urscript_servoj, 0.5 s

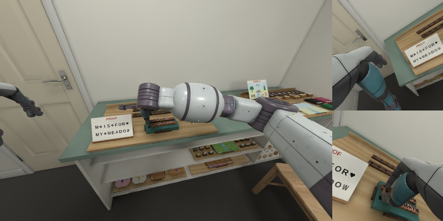R joints 116 38 -78 117 39 -93 82, 771 -62 891, 17 -1 -99, 97 -16 17, 5, tips 22 39 153, 24 75 155, 9 55 80. L joints 103 69 -36 126 73 -97 47, 636 333 1045, 0 0 -100, -100 0 0, 119, tips 22 14 152, 30 -130 154, 6 -130 154. Torso joints 280. Base. Head -16 31. Camera 264 -24 1252, 82 -23 -52, -27 -96 0
servoj([2.0289, 0.6700, -1.3616, 2.0476, 0.6855, -1.6258, 1.4322]) # right
rq_move(244) # right
set_thumb([0.022, 0.039, 0.153]) # right
set_index([0.024, 0.075, 0.155]) # right
set_middle([0.009, 0.055, 0.080]) # right
servoj([1.7922, 1.2073, -0.6324, 2.2050, 1.2669, -1.6875, 0.8167]) # left
rq_move(0) # left
set_thumb([0.022, 0.014, 0.152]) # left
set_index([0.030, -0.130, 0.154]) # left
set_middle([0.006, -0.130, 0.154]) # left
set_torso([0.280])
set_base([0.000, 0.000, 0.0000])
set_head([-0.2717, 0.5456])

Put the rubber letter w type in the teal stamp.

servoj([2.0169, 0.6715, -1.3671, 2.0572, 0.6781, -1.6279, 1.4412]) # right
rq_move(255) # right
set_thumb([0.023, 0.048, 0.150]) # right
set_index([0.026, 0.065, 0.151]) # right
set_middle([0.009, 0.055, 0.079]) # right
servoj([1.7935, 1.2066, -0.6325, 2.2054, 1.2664, -1.6891, 0.8169]) # left
set_head([-0.2699, 0.5463])
